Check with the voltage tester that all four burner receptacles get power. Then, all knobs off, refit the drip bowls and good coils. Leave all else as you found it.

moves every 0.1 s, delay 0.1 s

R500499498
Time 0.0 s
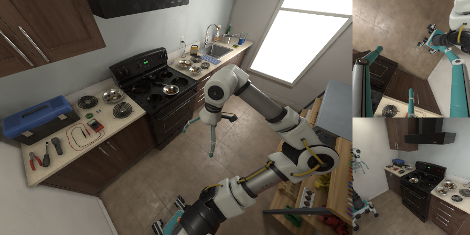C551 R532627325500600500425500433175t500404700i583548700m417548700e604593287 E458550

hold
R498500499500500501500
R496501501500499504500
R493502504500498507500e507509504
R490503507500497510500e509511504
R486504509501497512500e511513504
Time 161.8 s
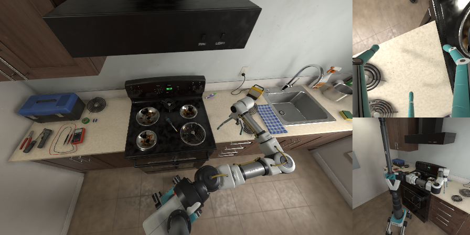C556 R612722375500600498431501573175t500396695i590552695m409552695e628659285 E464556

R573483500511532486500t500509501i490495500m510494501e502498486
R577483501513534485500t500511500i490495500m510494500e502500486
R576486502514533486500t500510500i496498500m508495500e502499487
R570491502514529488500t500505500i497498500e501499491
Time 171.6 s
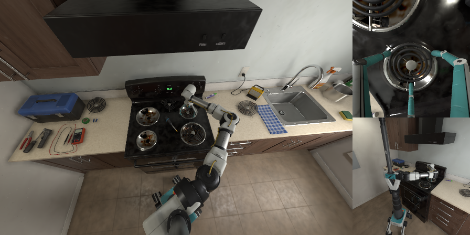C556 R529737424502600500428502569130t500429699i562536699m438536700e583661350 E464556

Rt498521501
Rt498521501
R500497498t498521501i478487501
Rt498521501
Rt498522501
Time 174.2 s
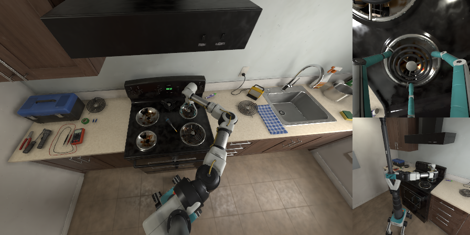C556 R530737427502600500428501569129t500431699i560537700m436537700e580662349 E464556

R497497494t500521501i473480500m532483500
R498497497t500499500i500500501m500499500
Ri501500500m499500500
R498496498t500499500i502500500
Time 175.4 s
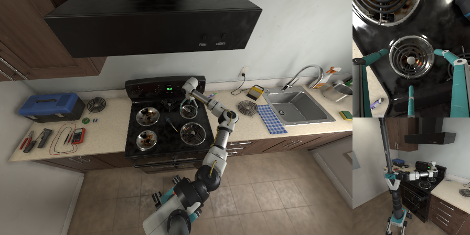C556 R531724429502600500428501569151t500419699i569541700m428542700e580658352 E464556

hold
hold
R494497500501493501500
R486495502501485503500
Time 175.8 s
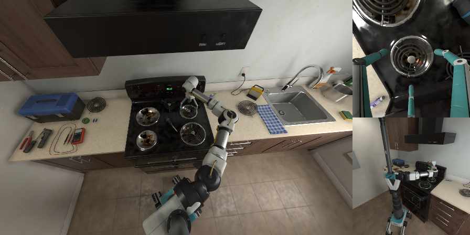C556 R531722429502600500428502569149t500419699i569541700m430540700e580657352 E464556

R475493504503473505500
R467492506504464507500
R460490508507455508500
R456489510509450508500e486498507
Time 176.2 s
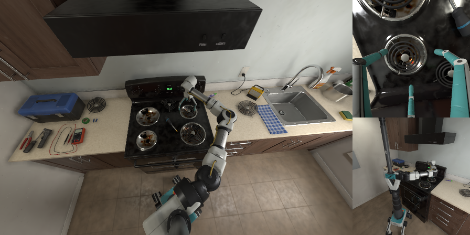C556 R524720431497600502412496548149t500419699i569541700m430540700e578657353 E464556

R453489510511447507500
R452488511513447507500
R452487510514447506500
R453489510516449506500
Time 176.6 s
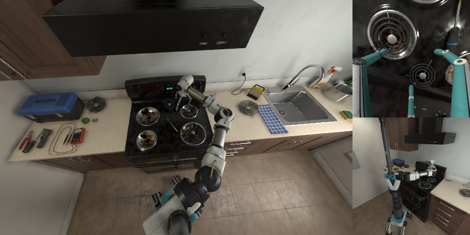C556 R508716435485599508402486488149t500419699i569541700m430540700e573655355 E464556

R456494509516453505500
R461501509515460504500
R471511507510474502500e485506505
R482517504e491506502
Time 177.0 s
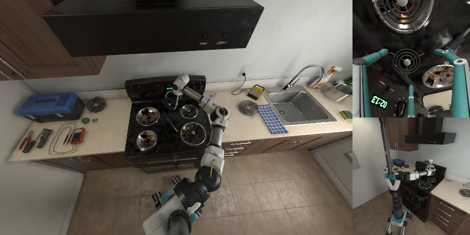C556 R492713439473595513426488434149t500419699i569541700m430540700e568657357 E464556

R491517501
R496512500
R498505500
hold
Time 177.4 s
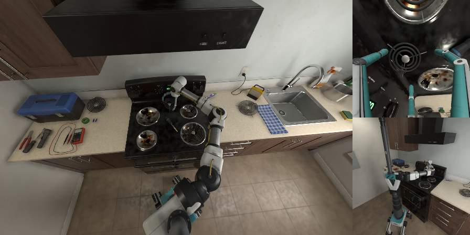C556 R487719441471595514433490426149t500419699i569541700m430540700e565659358 E464556

hold
hold
R498506504501499500500
R496515511
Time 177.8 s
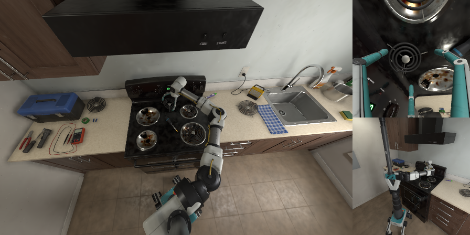C556 R486720441471595514433490426149t500419699i569541700m430540700e565659358 E464556

R493526517
R491531518500499501500
R491529513
R493522506
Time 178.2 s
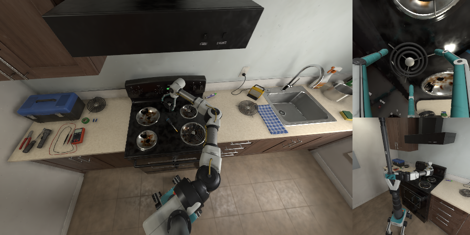C556 R484729447470594514434490425149t500419699i569541700m430540700e559662360 E464556

R495512501501500500500
hold
Ri500499500
Rt500503500i499498500m502499500
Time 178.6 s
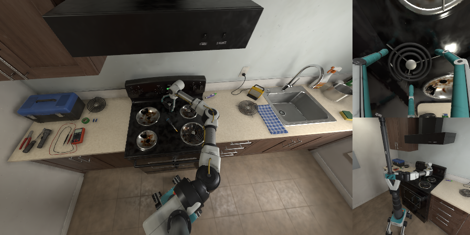C556 R483734449470594514434490425149t500420699i569541700m430540700e556665361 E464556

Rt500509500i494495500m507496500
Rt500512500i490493500m510494500
Rt500512500i489493500m510494500
Rt500502500i499499500m501499500
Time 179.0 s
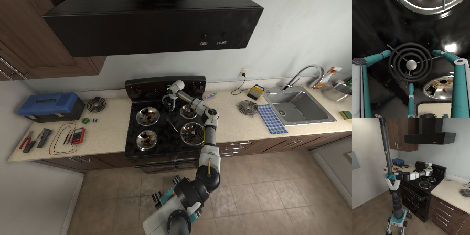C556 R483734449470594514434490425133t500428699i563537699m437537699e555665361 E464556

Rt500509501i489493502m511493501
Rt500517501i479487502m522487501
Rt500523501i472483501m528483501
R500497498t500522501
R500487493
R501474488
R502455480i473484501e518482496
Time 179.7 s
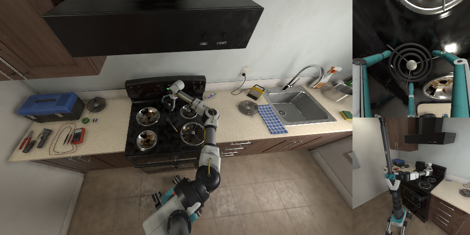C556 R483734448470594514435490425131t500429699i562537699m438536700e556665360 E464556

R503444475
R502445475
R501457479
R501474487
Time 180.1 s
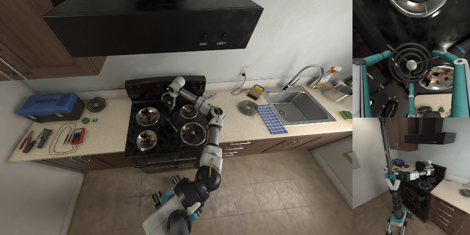C556 R483718442470594515434491425131t500429699i563537699m438536700e563659359 E464556

hold
hold
hold
hold
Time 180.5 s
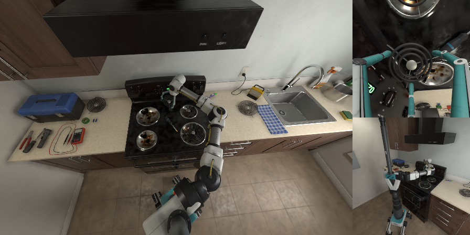C556 R484712439470594514434490425131t500429699i563537699m438536700e565657358 E464556

R495498487500502499500
R490499474499504498500
R482500455498507496500
R476500441497509495500
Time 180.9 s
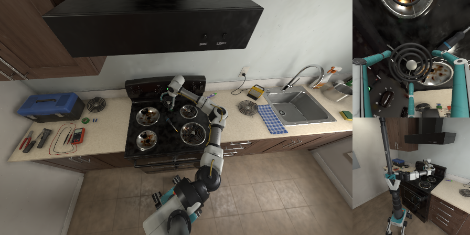C556 R482712434471595515432491427131t500429699i563537699m438536700e566657357 E464556

R470501430496510494500e504498498
R469502424496511494500e497497501
R468502422495512494500e491497503
R468503421495512494500e485499505
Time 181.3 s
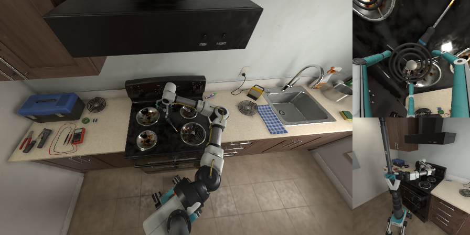C556 R472714411480597514423493436131t500429699i563537699m438536700e567657357 E464556

R468503422495512494500e478499507
R468502422494512494500e476497507
R468502422494512495500e469498508
R468502422494512495500e464498508
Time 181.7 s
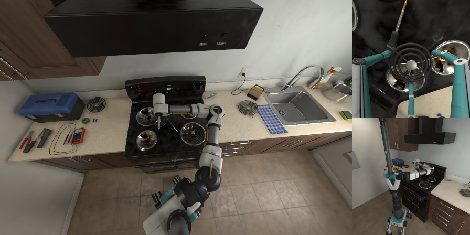C556 R463715388487599512415495447131t500429699i563537699m438536700e561656359 E464556

R469503422494512495500e461497507
R469503423493512495500e457496506
R470506425493512496500
R472513430494511496500
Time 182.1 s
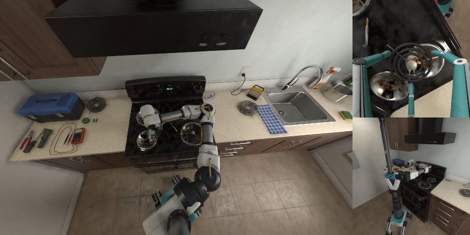C556 R451717358495600505407498462131t500429699i562537699m438536700e547655363 E464556

R480526450495508497500
R488537471
R496535490
R498526499
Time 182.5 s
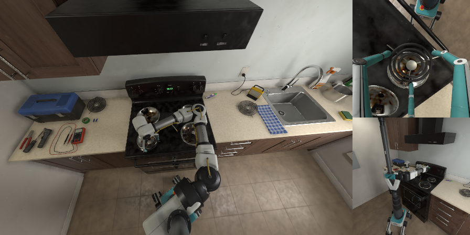C556 R446725343499600501404500471131t500429699i562537699m438536700e535658364 E464556

R498513503i473485501m526482501
R497507503
R497503501
R498500500
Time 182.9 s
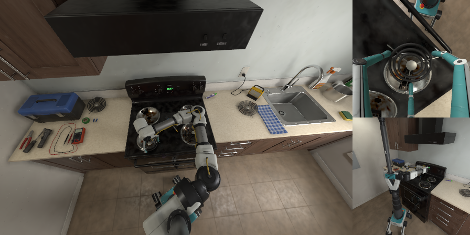C556 R444733343499600500404499471131t500429699i561537699m437535700e534662364 E464556

Rm528484501
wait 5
R500499499i474483501
hold
hold
R496504505
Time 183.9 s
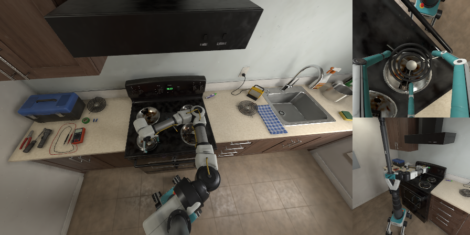C556 R444733343499600500404499471131t500430699i562537700m438536700e534663364 E464556

R493509510
R491510514
R491507514
R491502512
